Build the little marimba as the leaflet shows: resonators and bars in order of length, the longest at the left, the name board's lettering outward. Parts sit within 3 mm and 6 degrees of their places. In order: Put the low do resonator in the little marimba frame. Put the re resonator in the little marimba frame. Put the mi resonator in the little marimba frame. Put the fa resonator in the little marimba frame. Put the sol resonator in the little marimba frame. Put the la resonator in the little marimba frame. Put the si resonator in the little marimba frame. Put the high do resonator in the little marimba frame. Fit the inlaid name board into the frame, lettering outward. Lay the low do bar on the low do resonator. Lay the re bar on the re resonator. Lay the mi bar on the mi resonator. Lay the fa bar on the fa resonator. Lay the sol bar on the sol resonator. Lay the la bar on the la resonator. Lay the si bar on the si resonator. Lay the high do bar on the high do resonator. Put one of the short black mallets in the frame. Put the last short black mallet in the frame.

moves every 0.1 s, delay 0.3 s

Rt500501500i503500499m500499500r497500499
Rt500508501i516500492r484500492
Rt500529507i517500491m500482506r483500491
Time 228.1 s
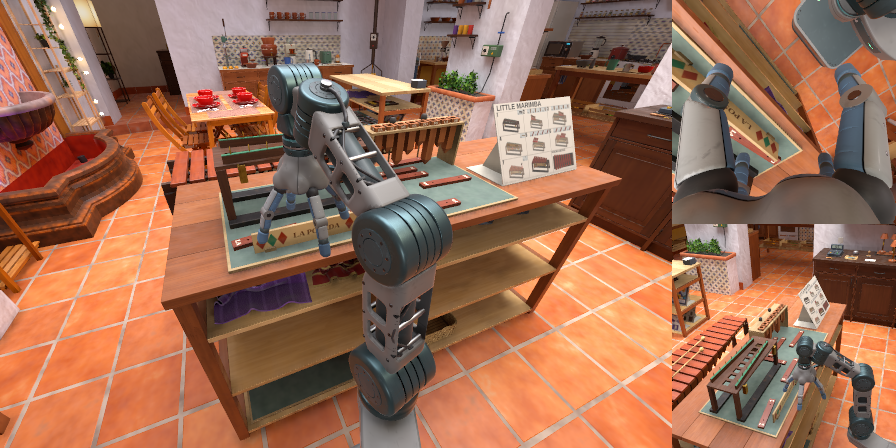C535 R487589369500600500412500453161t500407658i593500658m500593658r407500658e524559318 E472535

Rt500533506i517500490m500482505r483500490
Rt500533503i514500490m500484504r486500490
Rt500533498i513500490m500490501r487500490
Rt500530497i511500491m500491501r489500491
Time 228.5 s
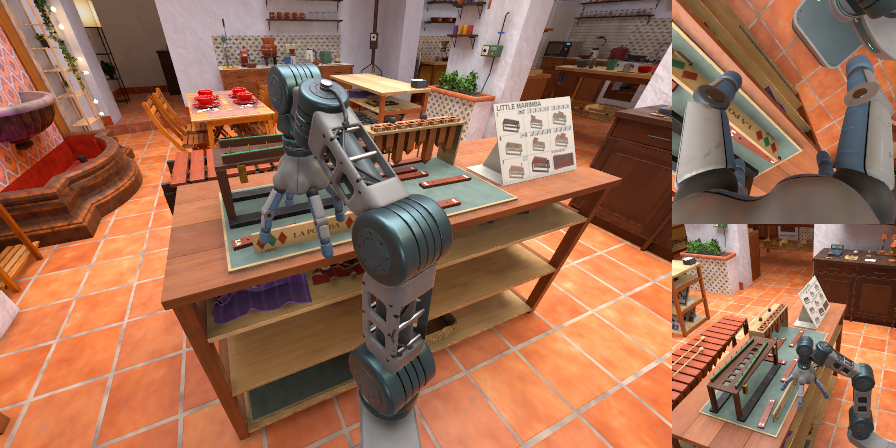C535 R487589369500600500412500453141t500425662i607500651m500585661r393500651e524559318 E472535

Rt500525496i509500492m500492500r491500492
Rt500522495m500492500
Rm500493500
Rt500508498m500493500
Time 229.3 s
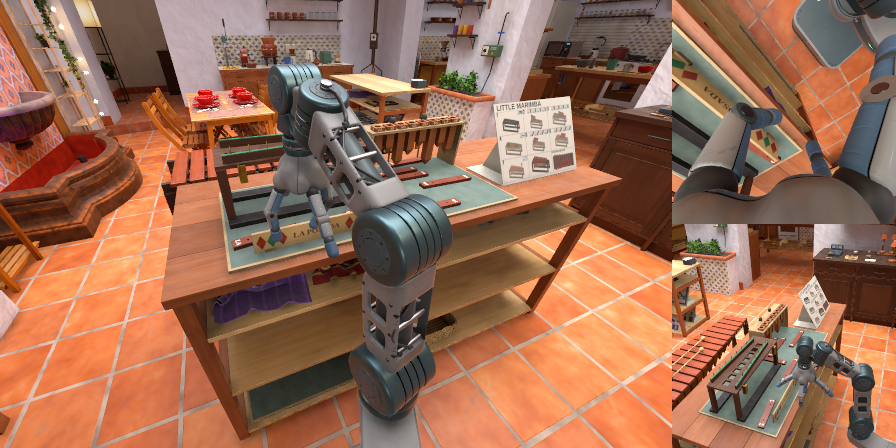C535 R487589369500600500412500453059t500484657i626500636m500562663r374500636e524559318 E472535

R500497500m500495498
R500493500m500495498e500493500
R500488500m500495498e501486499
R500484500m500494498e501481499
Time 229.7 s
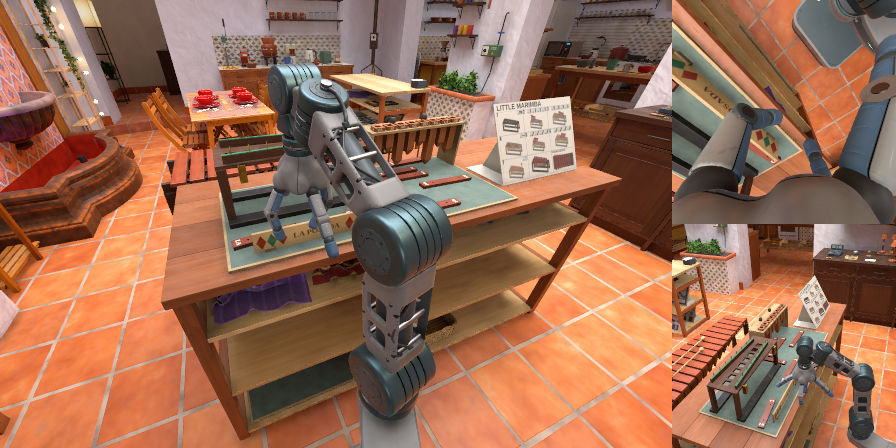C535 R487588369500600500412500453052t500484658i626500636m500555661r374500636e524559319 E472535

R500480500m500494498e500480500
R500476500m500495498e499479501
R500473500e498479502
R500474500e498479502
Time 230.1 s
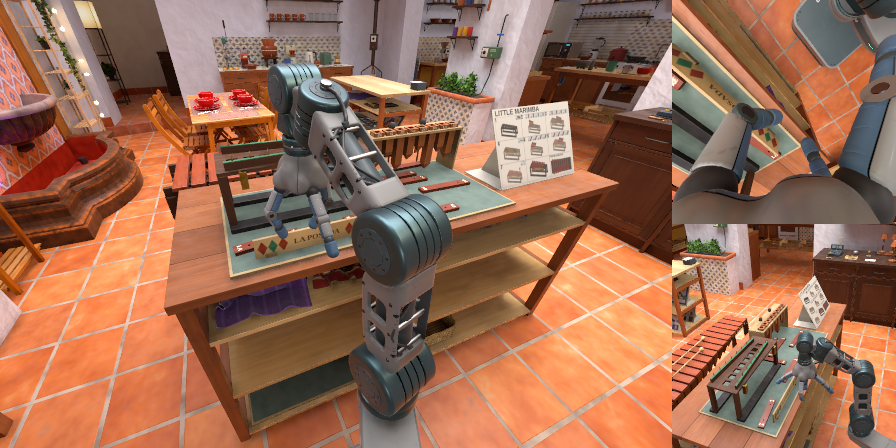C535 R487589369500600500412500453045t500484658i626500636m500548659r374500636e524559318 E472535

R500478500e499479500
R500480500e500479500
R500479500e500479500
R500479500e501479500
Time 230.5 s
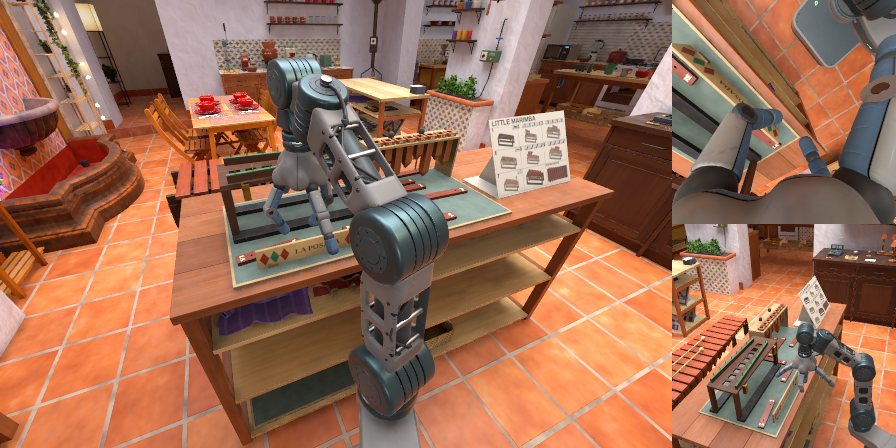C535 R487587369500600500412500453042t500484658i626500636m500545658r374500636e523559319 E472535

R500479500e500479500
R500480500e500479500
R500479500e500479500
R500479500e500479500
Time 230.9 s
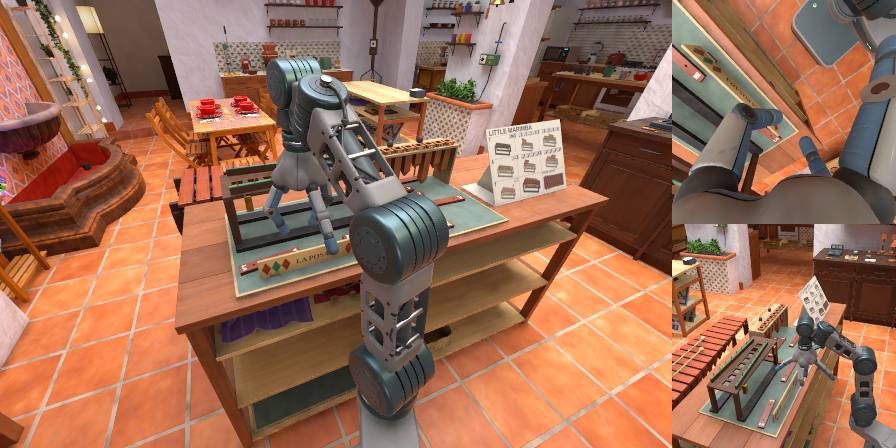C535 R487587369500600500412500453042t500484658i626500636m500545658r374500636e523559319 E472535

R500480500e501479499
R500480500e500479500
R500480500e500479500
R500479500e500479500
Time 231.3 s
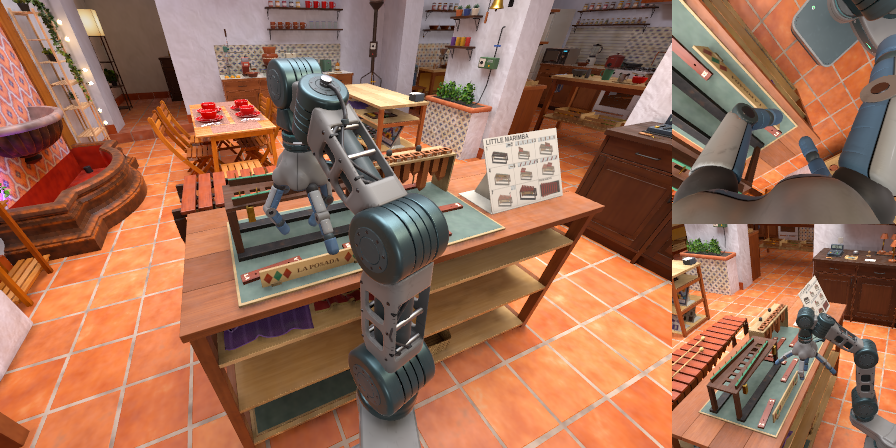C535 R487587369500600500412500453042t500484658i626500636m500545658r374500636e523559319 E472535

R500479500e500479500
R500479500e500479500
R500479500e500479500
R500479500e500479500
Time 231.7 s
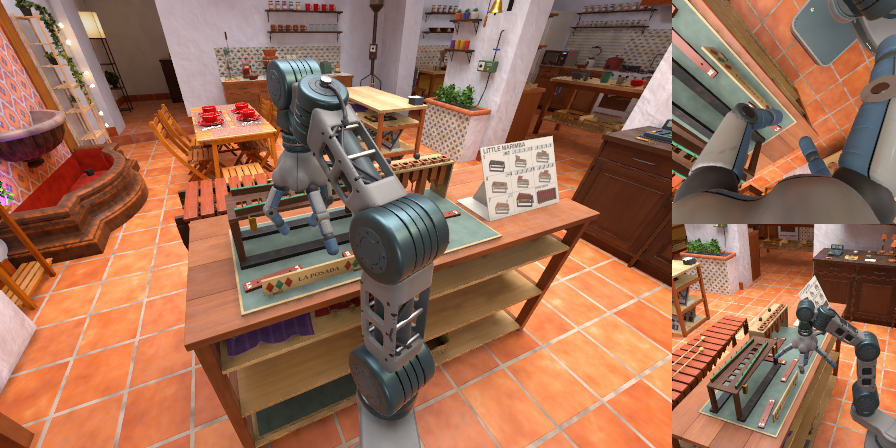C535 R487587369500600500412500453042t500484658i626500636m500545658r374500636e523559319 E472535

R500479500e500479500
R500479500e500479500
R500479500e500479500
R500480500e501479499
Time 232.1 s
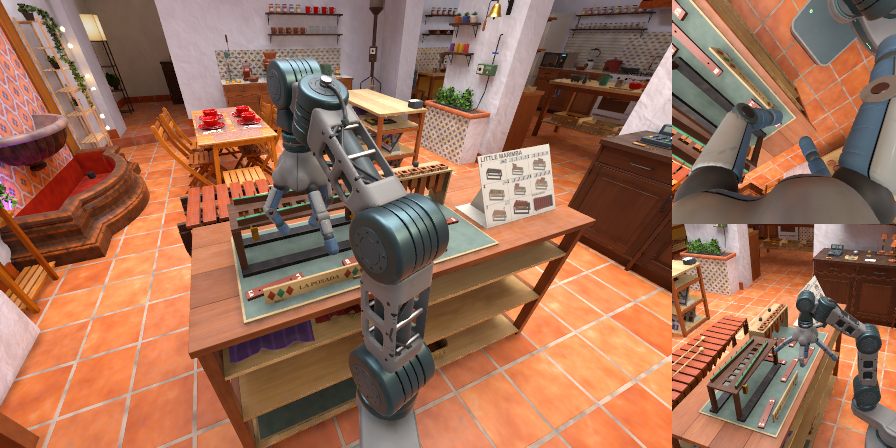C535 R487587369500600500412500453042t500484658i626500636m500545658r374500636e523559319 E472535

R500483500e502478498
R500487500e503480497
R500492500e502488498
R500496500
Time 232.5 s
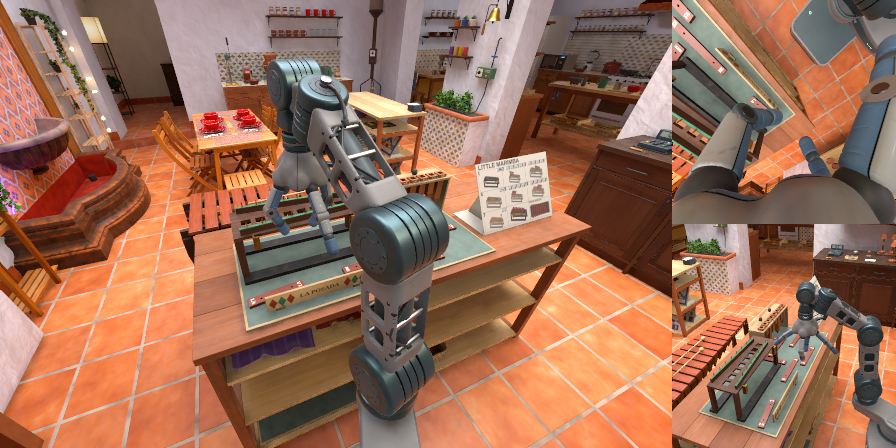C535 R487588369500600500412500453042t500484658i626500636m500545658r374500636e523559319 E472535

hold
hold
hold
hold
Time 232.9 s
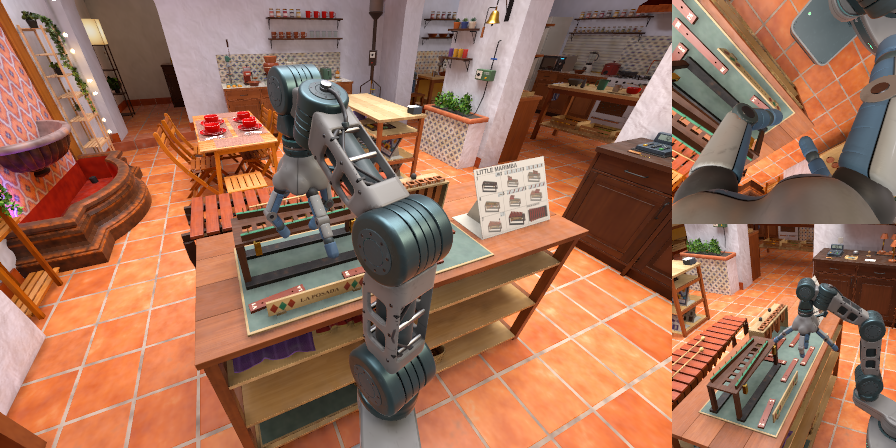C535 R487589369500600500412500453042t500484658i626500636m500545658r374500636e524559318 E472535

B500500495
B499500487
B498500478
R502500500 B497500469
B496500461
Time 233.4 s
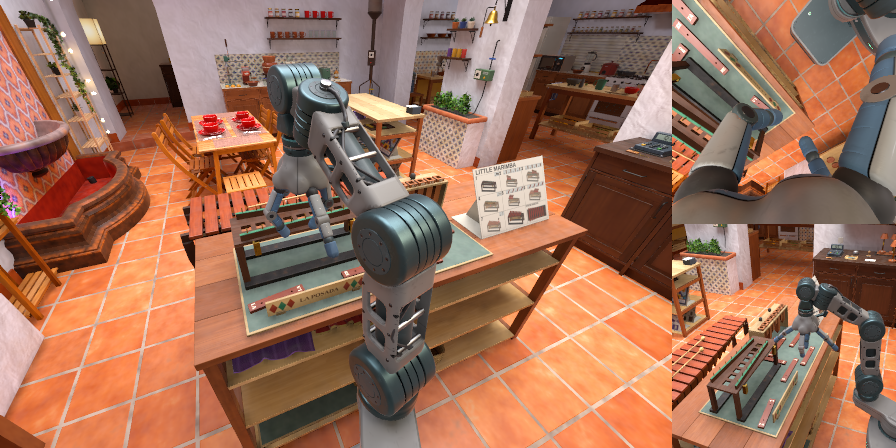C535 R487589369500600500412500453042t500484658i626500636m500545658r374500636e524559318 E472535

B496500453
B496500447
B495500441
R501499500 B494500436
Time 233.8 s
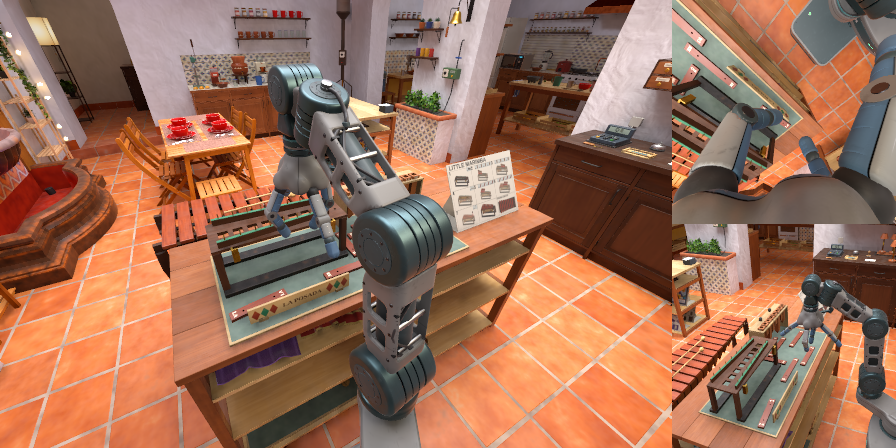C535 R487589369500600500412500453042t500484658i626500636m500545658r374500636e524559318 E472535

R501499500 B493500430
B493500426
B493500423
B493501421
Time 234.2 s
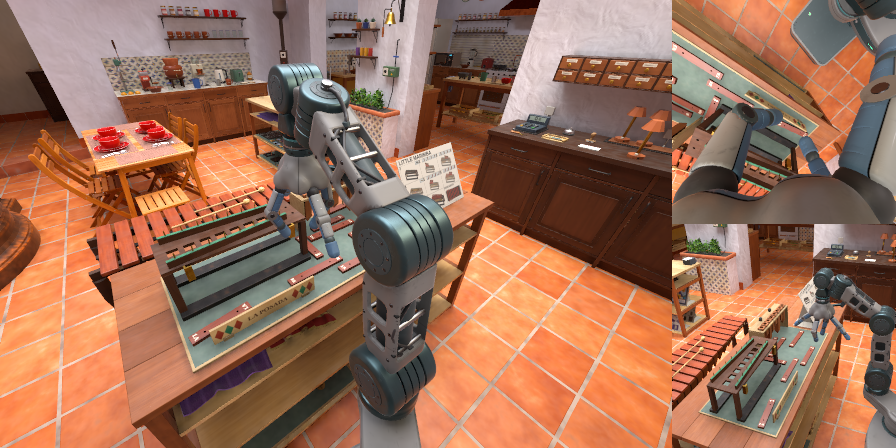C535 R488589369500600500412500453042t500484658i626500636m500545658r374500636e524559318 E472535

B493501419
B493501419
B493501421
B493501423
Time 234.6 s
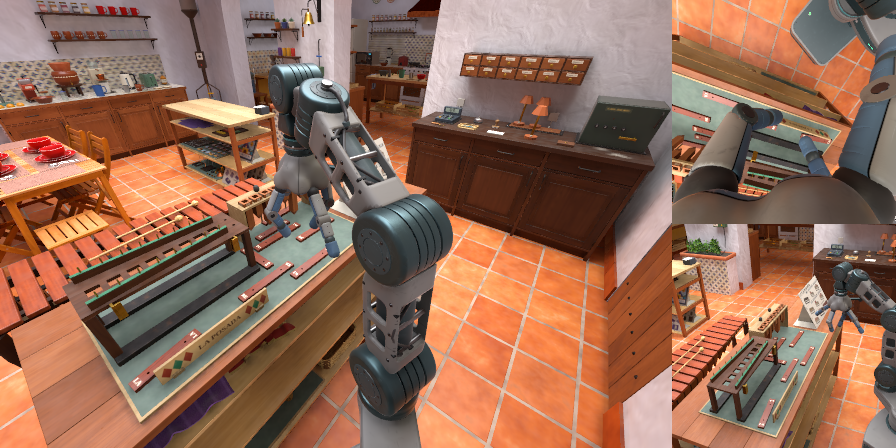C535 R488589369500600500412500453042t500484658i626500636m500545658r374500636e524559318 E472535

B493501426
B494501430
B494501435
B495500441
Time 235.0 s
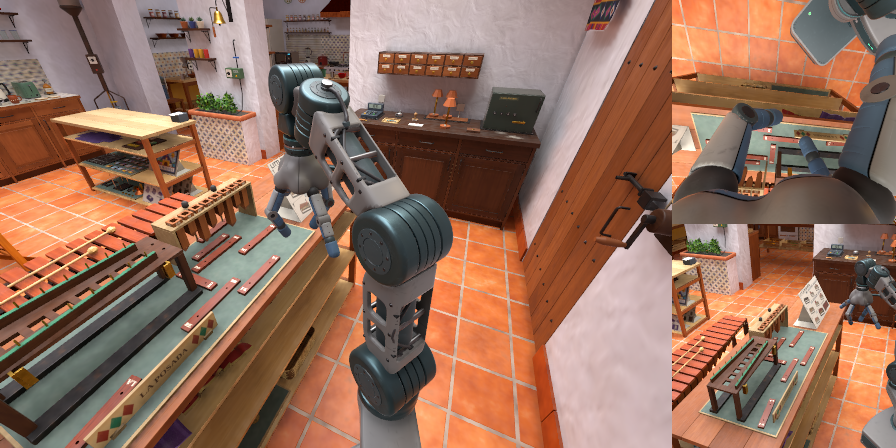C535 R488589369500600500412500453042t500484658i626500636m500545658r374500636e524559318 E472535

B495500447
B496500454
B496500461
B497500469
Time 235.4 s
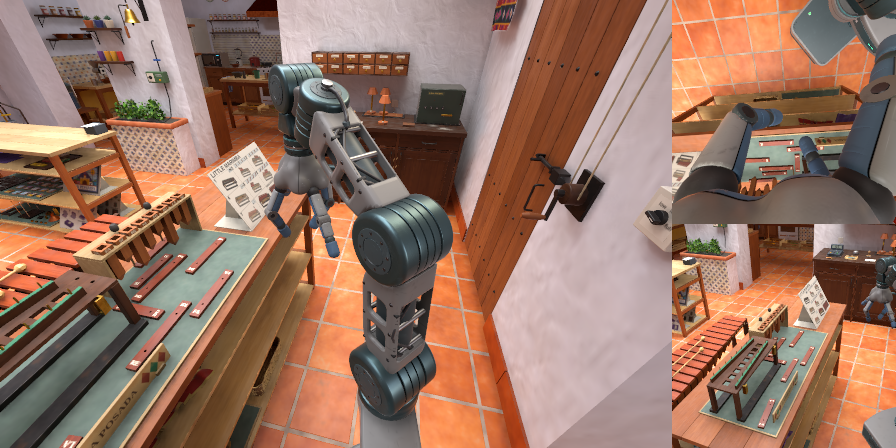C535 R488589369500600500412500453042t500484658i626500636m500545658r374500636e524559318 E472535

R499500499 B498500477
B499500486
R498500500
B507500496
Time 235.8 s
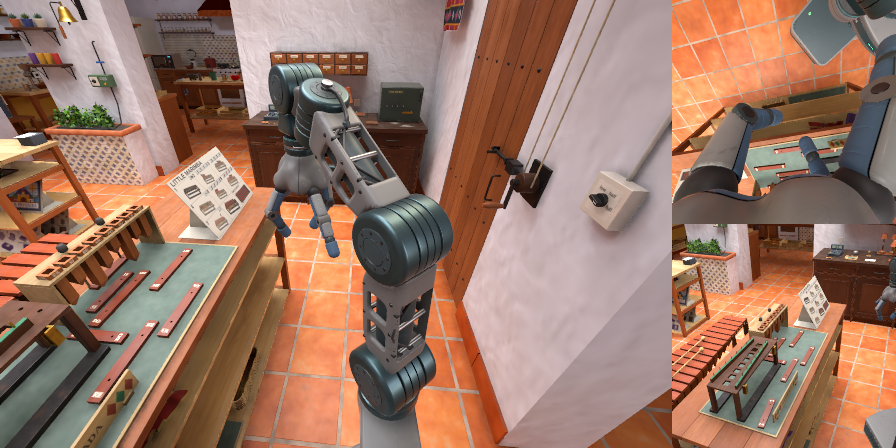C535 R487589369500600500412500453042t500484658i626500636m500545658r374500636e524559318 E472535

B519500490
B531500482
B542499475
R501500501 B550499469
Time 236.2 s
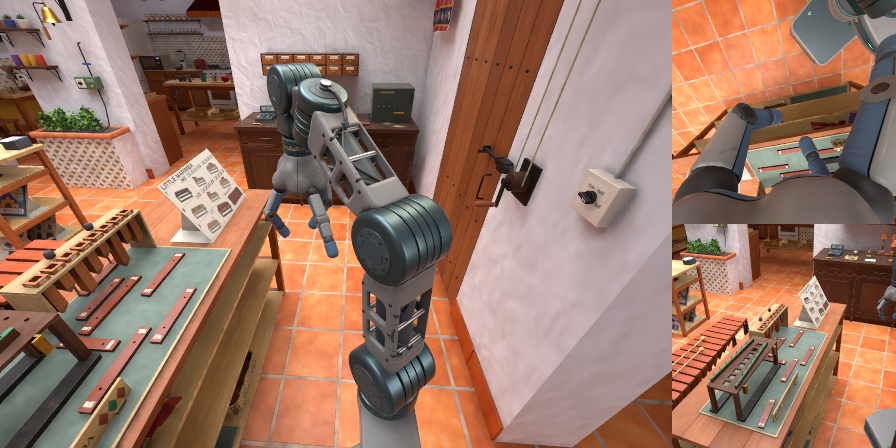C535 R487588369500600500412500453042t500484658i626500636m500545658r374500636e524559319 E472535

B556498467
B560498465
B561498466
B559498468
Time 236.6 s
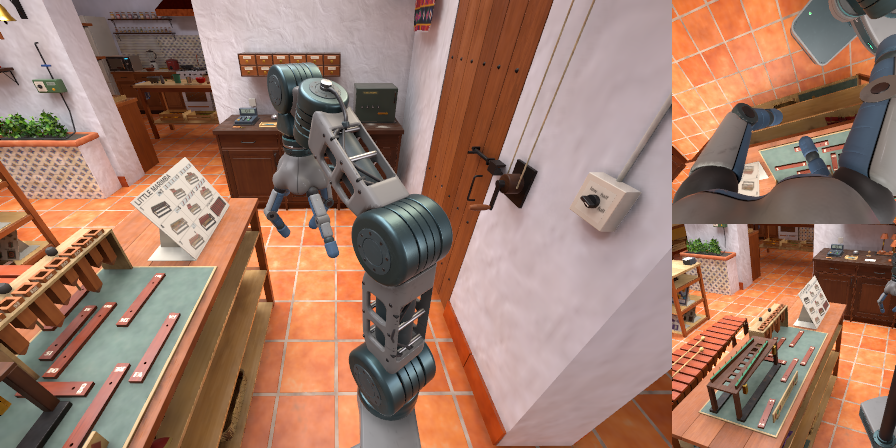C535 R487589369500600500412500453042t500484658i626500636m500545658r374500636e524559319 E472535

B554499470
B546499474
B536499479
B524500486
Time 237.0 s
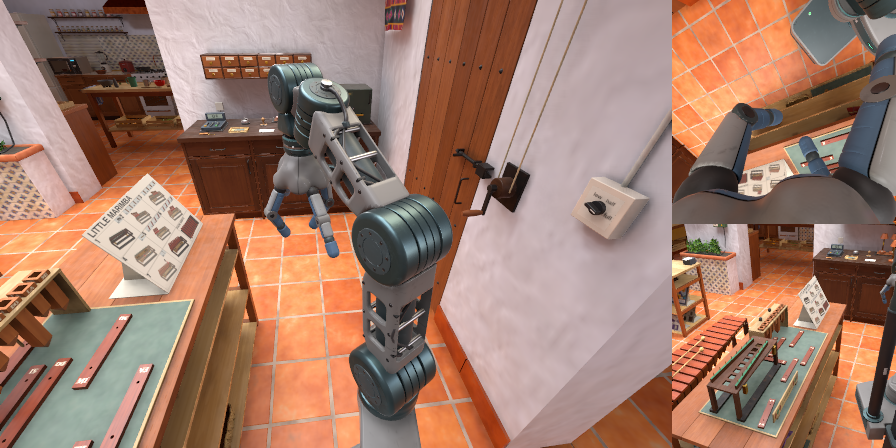C535 R487589369500600500412500453042t500484658i626500636m500545658r374500636e524559318 E472535

R500499498 B511500495
B503500502
B503500509
B506500518
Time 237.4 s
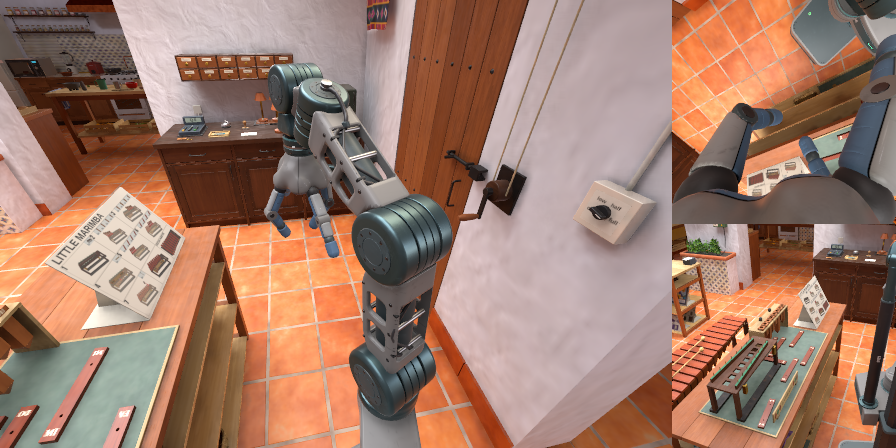C535 R487589369500600500412500453042t500484658i626500636m500545658r374500636e524559318 E472535

B510500527
B513500534
B515500540
R499500500 B518501547
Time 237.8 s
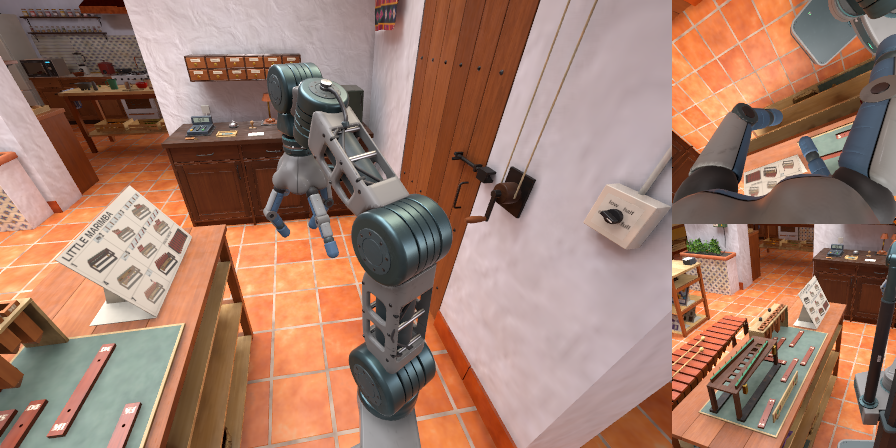C535 R487589369500600500412500453042t500484658i626500636m500545658r374500636e524559318 E472535

B521501554
B523501559
B524501563
B526502568
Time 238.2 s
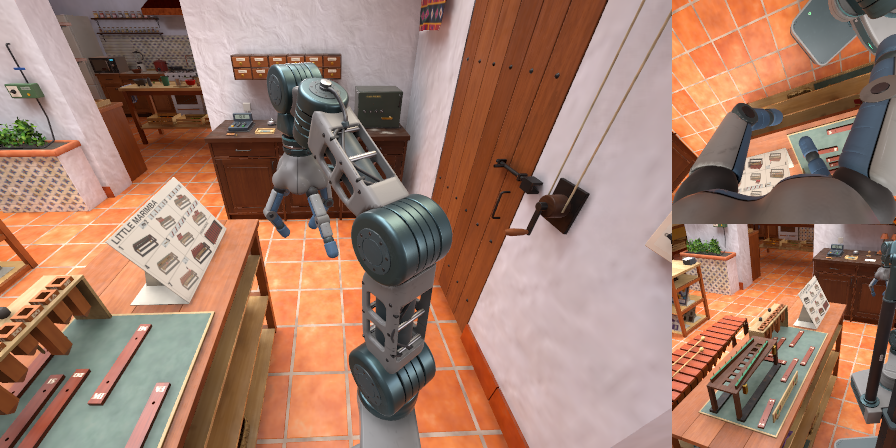C535 R487589369500600500412500453042t500484658i626500636m500545658r374500636e524559318 E472535

B528502572
B530502575
R499500500 B531502577
B531502580
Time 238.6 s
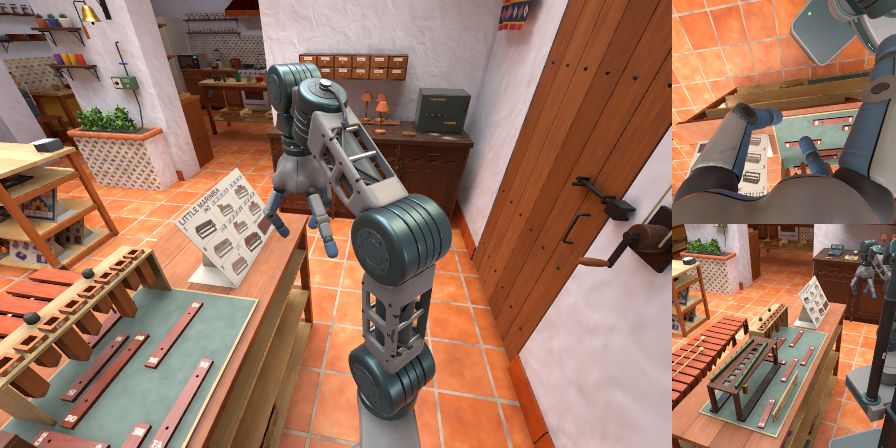C535 R487589369500600500412500453042t500484658i626500636m500545658r374500636e524559318 E472535

B531503581
B531503581
B531503578
B530502575
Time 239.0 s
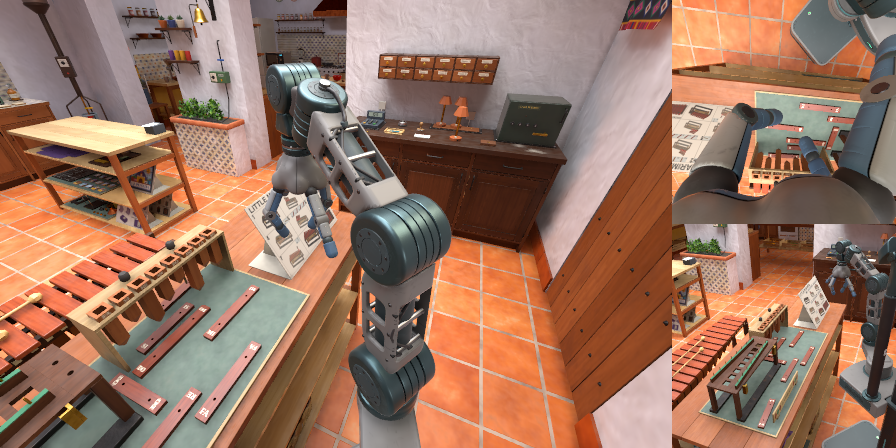C535 R487589369500600500412500453042t500484658i626500636m500545658r374500636e524559318 E472535

B530502573
B529502572
B527502569
B524502564
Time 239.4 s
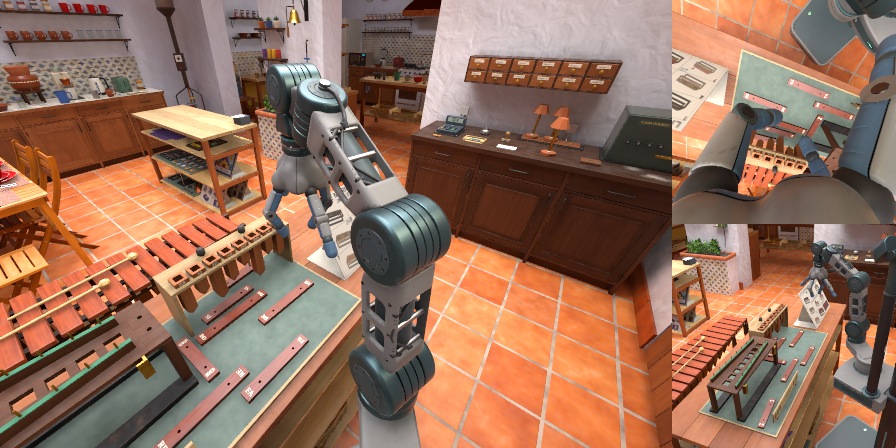C535 R487589369500600500412500453042t500484658i626500636m500545658r374500636e523559319 E472535

B523502558
B521502552
B518502546
R501500499 B515501539
